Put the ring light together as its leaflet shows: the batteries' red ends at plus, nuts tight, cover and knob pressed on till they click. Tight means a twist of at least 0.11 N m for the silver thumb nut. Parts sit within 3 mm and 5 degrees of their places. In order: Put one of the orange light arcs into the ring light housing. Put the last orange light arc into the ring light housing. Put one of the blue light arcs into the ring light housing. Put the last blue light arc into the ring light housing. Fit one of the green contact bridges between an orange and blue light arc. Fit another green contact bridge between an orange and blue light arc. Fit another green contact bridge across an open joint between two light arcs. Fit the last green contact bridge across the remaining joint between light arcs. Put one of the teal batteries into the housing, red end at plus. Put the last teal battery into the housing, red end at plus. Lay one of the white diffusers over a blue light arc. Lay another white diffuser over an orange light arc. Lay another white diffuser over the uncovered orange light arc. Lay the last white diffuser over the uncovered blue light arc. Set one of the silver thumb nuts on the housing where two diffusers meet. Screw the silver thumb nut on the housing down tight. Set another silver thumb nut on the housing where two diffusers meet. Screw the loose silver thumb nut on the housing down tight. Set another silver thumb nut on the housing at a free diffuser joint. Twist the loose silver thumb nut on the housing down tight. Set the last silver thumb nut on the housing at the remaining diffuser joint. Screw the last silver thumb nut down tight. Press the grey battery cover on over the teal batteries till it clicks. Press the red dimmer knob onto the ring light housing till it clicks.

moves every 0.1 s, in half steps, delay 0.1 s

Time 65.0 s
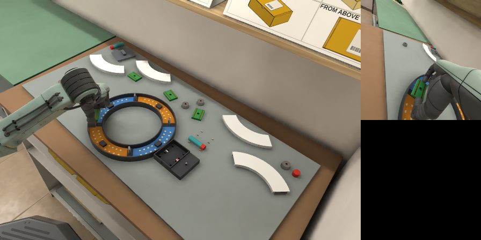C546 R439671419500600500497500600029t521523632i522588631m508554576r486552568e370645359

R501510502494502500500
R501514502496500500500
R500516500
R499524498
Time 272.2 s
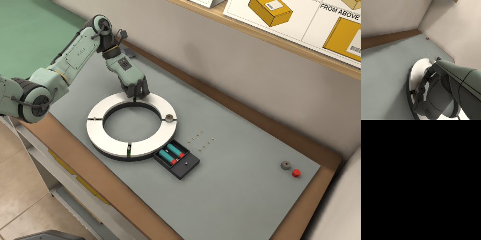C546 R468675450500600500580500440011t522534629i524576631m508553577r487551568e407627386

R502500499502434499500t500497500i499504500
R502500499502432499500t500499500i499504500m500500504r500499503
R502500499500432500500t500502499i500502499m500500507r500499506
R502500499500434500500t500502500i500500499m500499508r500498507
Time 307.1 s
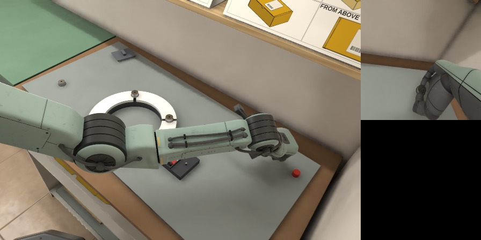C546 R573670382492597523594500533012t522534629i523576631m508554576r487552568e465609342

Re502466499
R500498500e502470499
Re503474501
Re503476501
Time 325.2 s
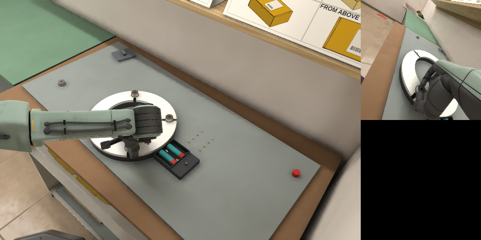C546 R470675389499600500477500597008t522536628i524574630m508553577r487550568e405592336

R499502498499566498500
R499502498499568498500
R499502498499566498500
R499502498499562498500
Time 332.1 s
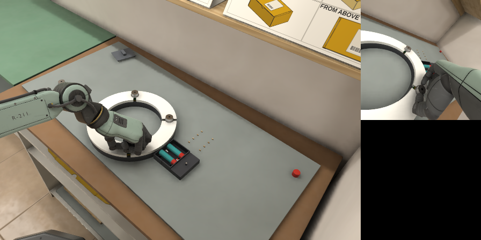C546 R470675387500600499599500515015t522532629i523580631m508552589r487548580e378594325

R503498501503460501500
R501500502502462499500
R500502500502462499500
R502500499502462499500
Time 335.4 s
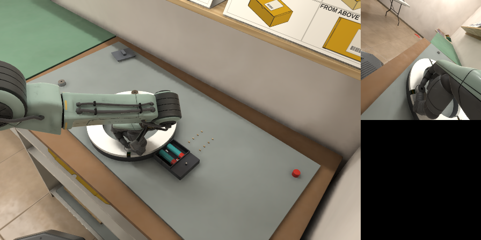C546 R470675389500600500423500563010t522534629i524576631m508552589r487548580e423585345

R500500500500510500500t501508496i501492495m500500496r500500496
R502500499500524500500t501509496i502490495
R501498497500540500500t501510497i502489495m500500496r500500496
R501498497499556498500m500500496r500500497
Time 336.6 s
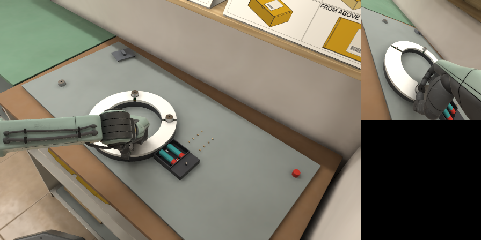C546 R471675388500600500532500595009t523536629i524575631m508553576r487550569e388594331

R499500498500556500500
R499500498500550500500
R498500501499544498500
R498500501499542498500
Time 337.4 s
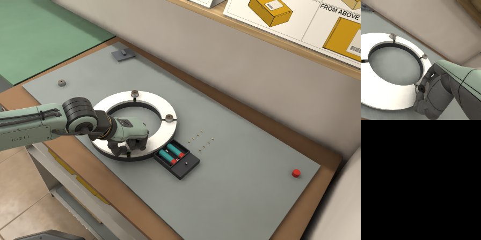C546 R470675387500600501585500552009t522536629i524575631m508554576r487552567e376594325

R498500501498538501500
R500500500498538501500
R500500500500538500500
R498502501500540500500
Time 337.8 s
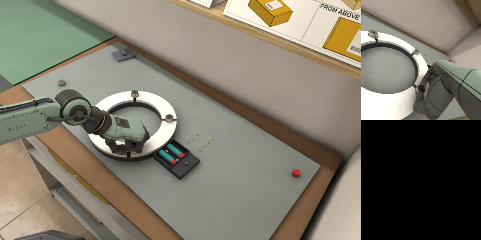C546 R470675387500600501597500525009t522536629i524574630m508554576r487552567e377594324

R498500501498544501500
R500500500498546501500
R500500500498552501500
R498500501498558501500
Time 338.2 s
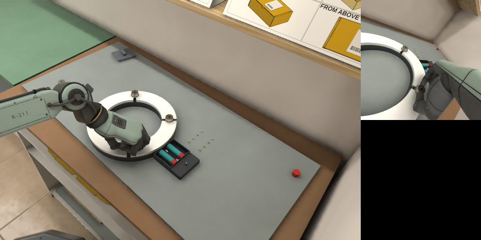C546 R470675387500600501599500488009t522536629i524574630m508554576r487552567e381594327

R499500503498562501500
R499500503498564501500
R499500503499566503500
R499500503499568503500
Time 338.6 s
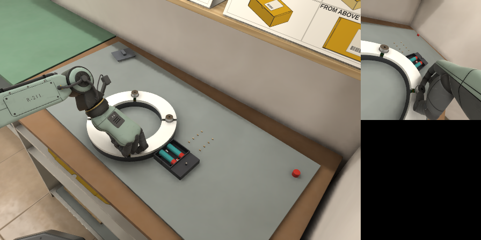C546 R469675387501600501582500443009t522536629i524574630m508554576r487552567e389594336

R499500503499568503500
R501500502499568503500
R501500502499568503500
R501500502499566503500
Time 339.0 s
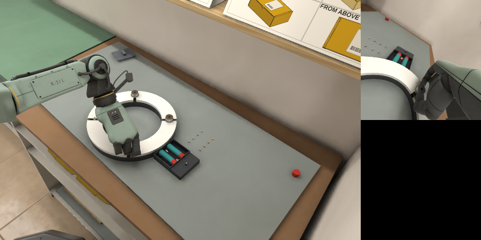C546 R469675387502600501548500412009t522536629i524574630m508554576r487552567e397592346

R501500502500566504500
R501500504500568504500
R501500504501568502500
R501500502501568502500
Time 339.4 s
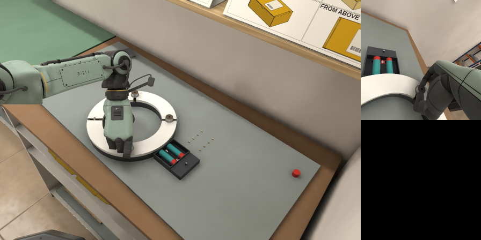C546 R468675388502600500492500400009t522536629i524574630m508554576r487552567e412586360

R503500501501568504500
R503500503501566504500
R503500501501556502500
R503500501501538502500
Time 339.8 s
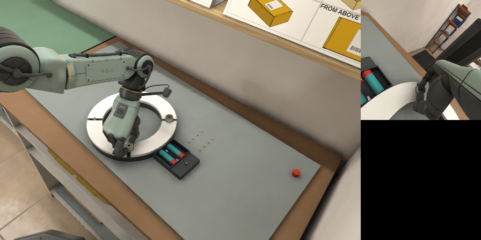C546 R468675388501600500447500415009t521536629i524574630m508554576r487552567e423579366

R503500501501522502500
hold
R502500499
hold
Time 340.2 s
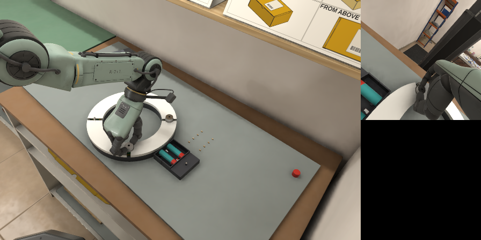C546 R468675388501600499439500421009t522536629i524574630m508554576r487552567e426578367

Rt502509496i502491496
Rt501504498i501496498
R502500499501498502500t500499500i499500500
R502500499501496502500i500501500
R502500499503496501500t500499500i500501500
R501500497502486499500t500499500i500501500
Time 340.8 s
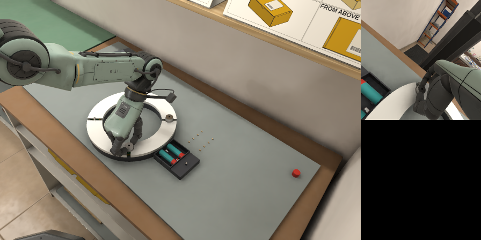C546 R469675389500600500440500420011t521535629i524576630m508554576r487552567e426578366

R499500498500470500500t500498500i500501500
R497500499500454500500t500496501i499503500
R499500498500440500500t500496500
R499502496500434500500t500499500m500500501r500499501
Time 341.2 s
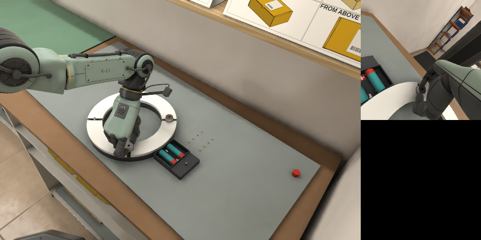C546 R469675388500600500470500405016t521531629i523579631m508554576r487552567e418582364

R499500498500432500500i500502500m500499506r500498506
R499500498499432498500t501502500m500499507r500497508
R499500498499434498500m500500507r500498508
R499502498499434498500m500500507r500499506
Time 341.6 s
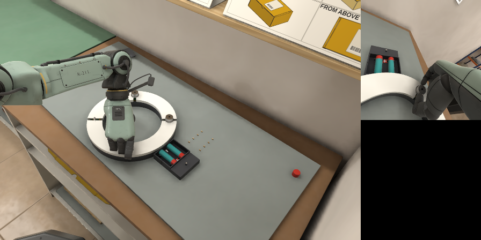C546 R469675388499600500522500402015t522532629i523581631m508553583r487549575e405589355

R502502499499432498500m500500506r500500504
R502500499501434497500
R501500497502434499500r500500501
R501502497502432499500
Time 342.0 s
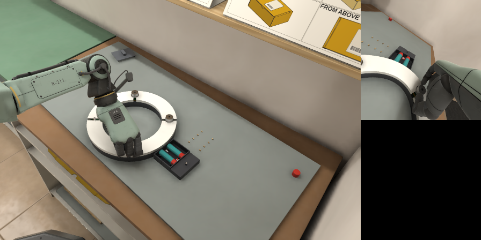C546 R469675387499600500567500426015t522532629i523581631m508553589r487549579e394593343

R502502499501432497500
R502500499501434497500
R502500499502434499500
R502502499502436499500
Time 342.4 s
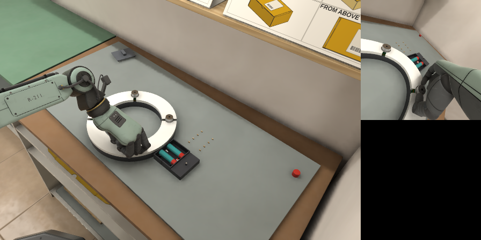C546 R470675387499600499595500469015t522532629i523581631m508553589r487548579e385594331

R500500500502440499500
R500500500502446499500
R502502499502452499500
R503502501502456499500
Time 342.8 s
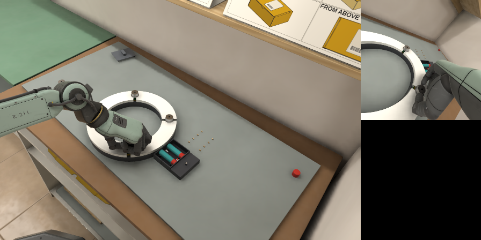C546 R470675387500600499599500512015t522532629i523581631m508553589r487548579e378594325

R501500502502460499500m500500501
R501500502502462499500
R502500499502462499500
R502500499502462499500
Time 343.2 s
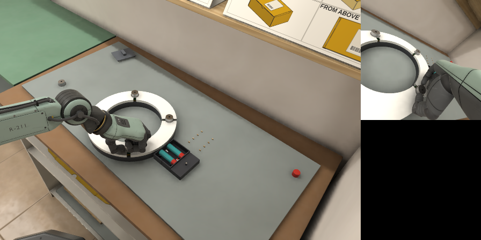C546 R470675388500600500591500541015t522532629i523581631m508553590r487548579e376594325

R500500500500462500500
R501500502500462500500
R501500502501462502500
R503500501501462502500
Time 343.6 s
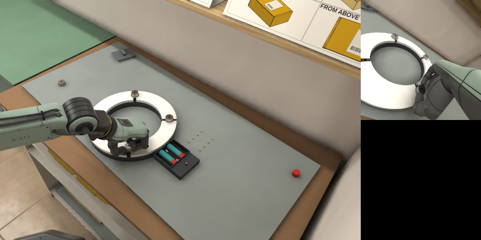C546 R470675388500600500575500566015t522532629i523581631m508553590r487548579e377594327

R503500501500458500500
R500500500500454500500
R501500502500452500500
R501500502500448500500
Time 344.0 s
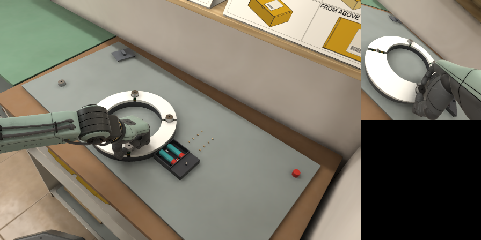C546 R471675388501600500548500588015t522532629i523581631m508553590r487548579e383594330

R500500500500442500500
R500500500499436503500
R501500502499436503500
R501500502499450503500
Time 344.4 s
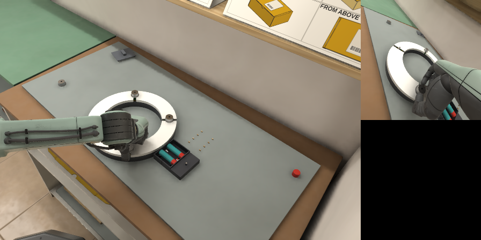C546 R471675389501600500503500600015t522532629i523581631m508553590r487548579e396593334

R498500501498466501500
R498500501500482500500
hold
hold
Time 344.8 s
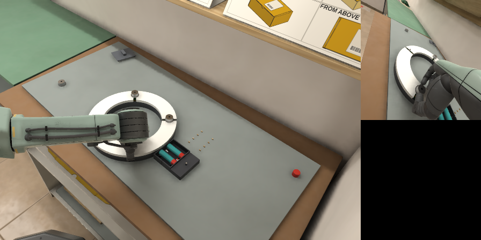C546 R470675389501600501487500599015t522532629i523581631m508553590r487548579e400593335

R502500499498502501500t500501500i500499500
R502500499498504501500t500505500i501495500
R500500500500504500500
R498500501500504500500i501495500
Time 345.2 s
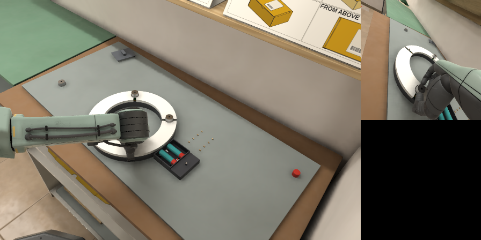C546 R471675389500600500489500599010t522535629i524577631m508553590r487548579e400593335

R498500501500504500500t500498499i500495500
R500500500500506500500t500500499i500498499
R500500500500520500500t501505497i501495497m500500497r500500498
R501500497500536500500t501510496i501492495m500499496r500500496
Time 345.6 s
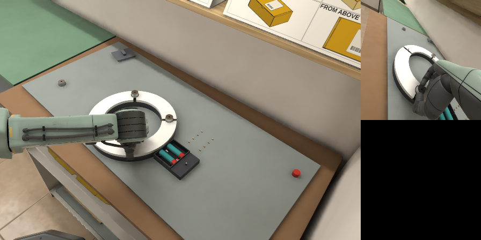C546 R471675389500600500498500600010t522534629i524575630m508553589r487548579e398593334

R499500498500552500500i501492496
R499500498500562500500t501510496i501491496m500500496r500500497
R499500498501562497500m500500496r500500497
R499500498499558498500m500500496r500500497
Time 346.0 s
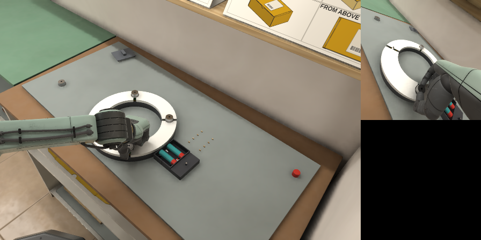C546 R471675388500600500540500592008t522536628i524574630m508552583r487548574e386594331

R499500498500552500500m500500496r500501497
R498500501499546498500m500500496r500501497
R498500501499542498500
R500500500500542500500m500501497r500501497
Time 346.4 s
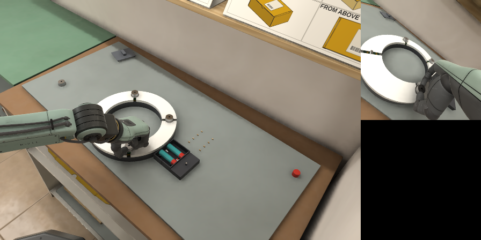C546 R471675388500600500570500571008t522536628i524574630m508552579r487549570e378594327

R500500500500540500500
R498500501499538498500
R498500501497538499500m500501499r499502499
R500500500498538501500
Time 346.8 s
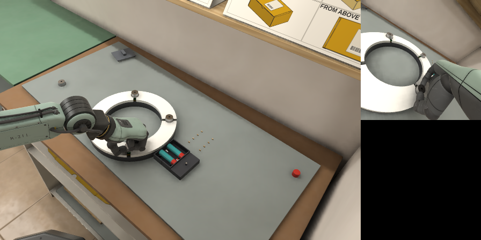C546 R470675387500600500588500547008t522536628i524574630m508554576r486551568e376594325

R500500500500538500500
R499500503500538500500
R499500503498540501500
R501500502498544501500
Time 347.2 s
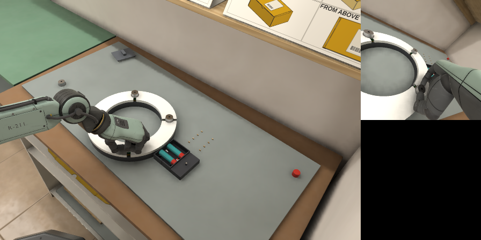C546 R470675387500600501598500519009t521536628i524574630m508554576r486552567e377594325

R501500502498548501500
R501500502500552500500
R501500502500556500500
R501500502498560501500
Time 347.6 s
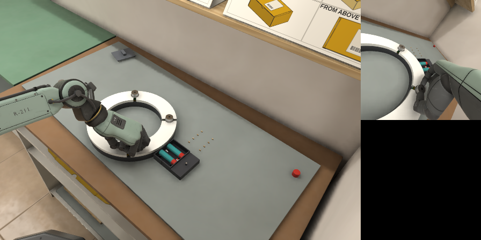C546 R470675387501600501599500485009t522536628i524574630m508554576r486552567e380594327

R501500502498564501500
R501500502499568503500
R501500502499568503500
R501500502499568503500
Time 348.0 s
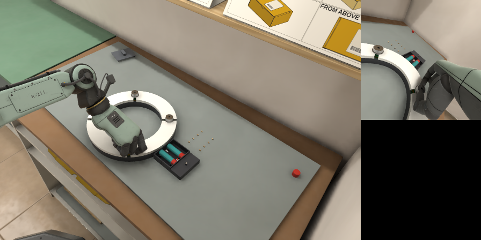C546 R469675387501600501579500439009t522536628i524574630m508554576r486552567e389594336

R501500504499568503500
R501500504499566503500
R501500504499566503500
R501500504499568503500
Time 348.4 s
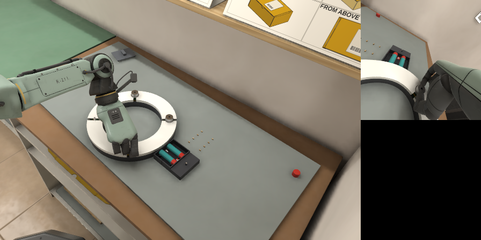C546 R469675387501600500533500406009t521536628i524574630m508554576r486552567e402590352

R503500501501568504500
R503500501501568504500
R503500501501568502500
R503500501501566502500
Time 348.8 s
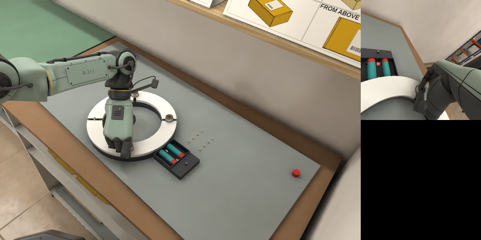C546 R468675388501600500482500402009t521536628i524575630m508554576r486552567e414584362

R503500501501566502500
R503500501501560502500
R503500501501544504500
R502500499501526504500
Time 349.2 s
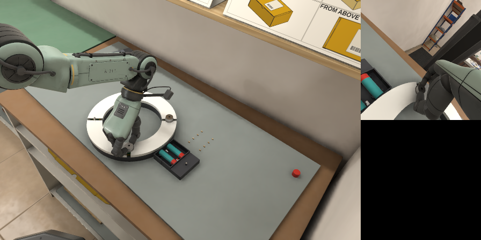C546 R468675389501600499442500418009t521536628i524575630m508554576r486552567e425578366

hold
Rt503509497i502490496
hold
hold
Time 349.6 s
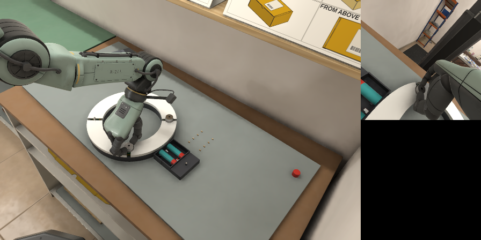C546 R468675389500600500439500421009t522536628i524574630m508554576r486552567e426577367

Rt501505498i501495498
R504500499502498499500t500501500i500499500
R504500499502496499500t500499500i500501500
R501500497500492500500
R501500497500480500500t500499499i500501499
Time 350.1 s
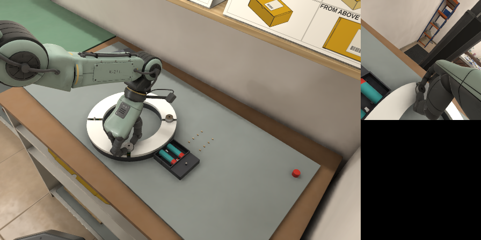C546 R469675389501600500441500420010t522535629i524576630m508554576r486552567e426578366

R501500497500464500500t500499500
R499500498500448500500t500496500i499503500
R499500498500436500500t500496500
R499500498500432500500t500498500i499503500m500499502r500499502
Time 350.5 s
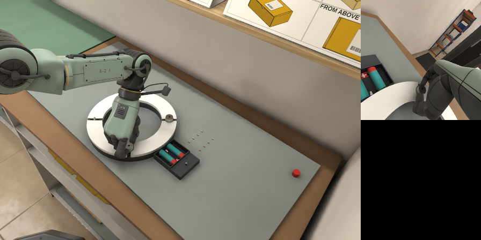C546 R469675388500600500475500403016t522531628i523578630m508554576r486552567e417583363

R499500498500434500500t501501500i500502500m500499506r500498506
R499500498499434498500m500498509r500499506
R501502497499432498500m500499509r501499507
R501502497499432498500m500500507r501499506
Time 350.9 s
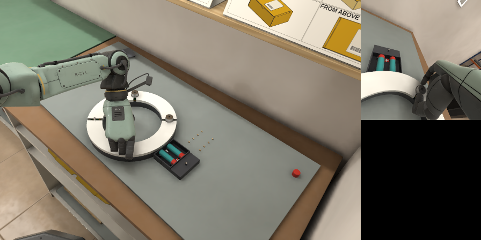C546 R469675388500600500520500402015t522532629i523580630m508552584r486550573e407588357

R500500500501434497500r500498505
R500500500502434499500
R502500499500432500500
R502500499501432497500
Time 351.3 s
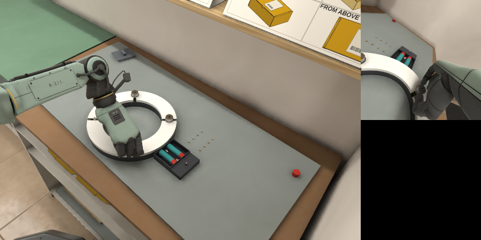C546 R469675387499600499571500430015t522532629i523580630m508553589r486548579e393593342

R502502499501432497500
R502502499502432499500
R502500499502434499500
R502500499502438499500
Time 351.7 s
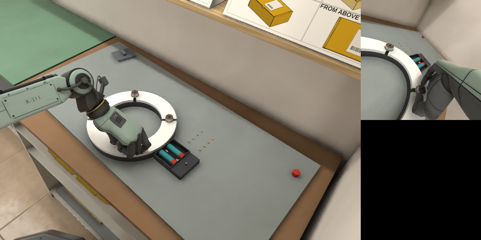C546 R470675387500600499597500475015t522532629i523580630m508553589r486548579e384594330

R503500501502442499500
R503500501502448499500
R502500499502454499500
R500500500502458499500
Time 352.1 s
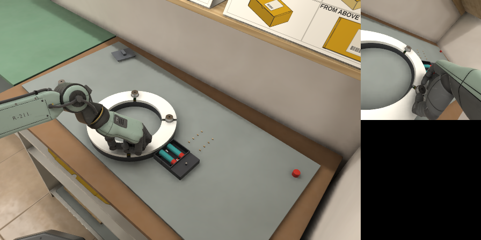C546 R470675387500600499599501515015t523532629i523580630m508553589r486548579e378594325

R501500502502460499500
R503500501502462499500
R502500499502464499500
R500500500502464499500
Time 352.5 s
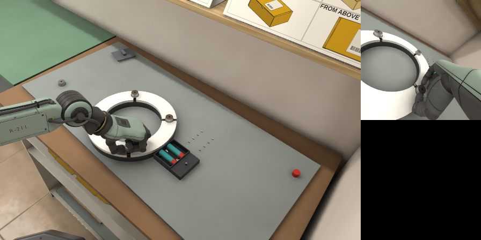C546 R470675388500600500590500544015t523532629i523580630m508553589r486548579e376594325

R500500500500462500500
R502500499500462500500
R503500501501462502500
R501500502501460502500
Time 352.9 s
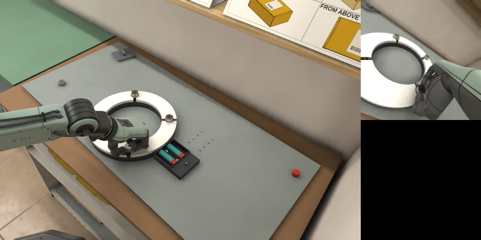C546 R470675388500600500573500568015t523532629i523580630m508553589r486548579e378594327

R501500502500458500500
R501500502500456500500
R503498501500450500500
R500500500500444500500
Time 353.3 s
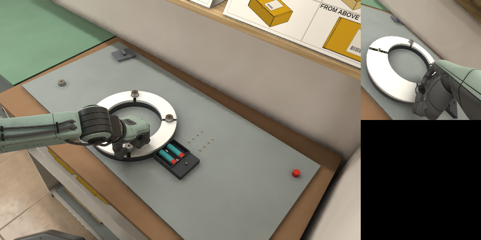C546 R470675388501600500545500589015t523532629i523580630m508553589r486548579e384594330

R501500502500440500500
R501502502499436503500
R501500502499434503500
R501500502499434503500
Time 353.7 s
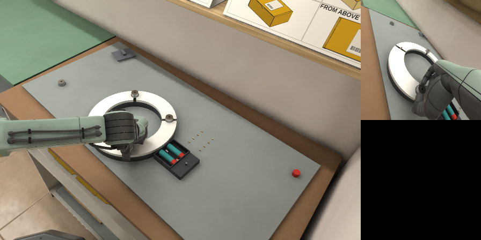C546 R471675389501600500505500600015t523532629i523580630m508553589r486548579e393594333

R498500501498432501500
R498500501498432501500
R498500501499432503500
R498500501499432503500
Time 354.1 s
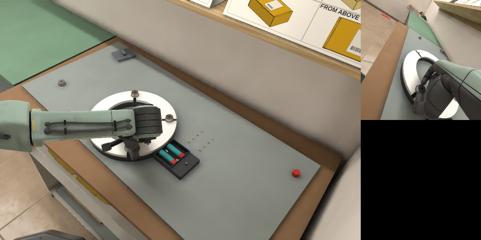C546 R470675389501600501449500586015t523532629i523580630m508553589r486548579e413589340

R498500501498438501500
R498500501496456501500
R498500501496472501500
R498498501498486501500
